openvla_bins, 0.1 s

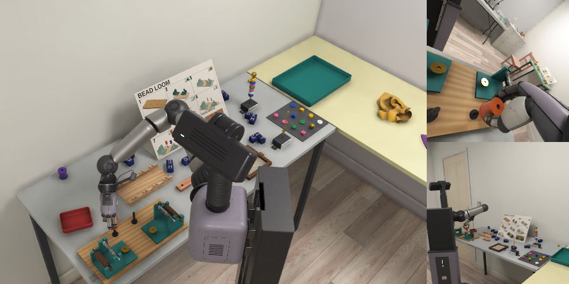R -342 272 1609, -7 73 68, 8 69 -72, 23, tips 13 21 104, 20 56 106, 5 57 105, -8 36 47. Base. Camera 2210, 7 -73 -68

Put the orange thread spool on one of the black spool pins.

128 128 128 128 128 128 25 128 128 128 128 128 128 128 128 128 128 128 128 128 128 128
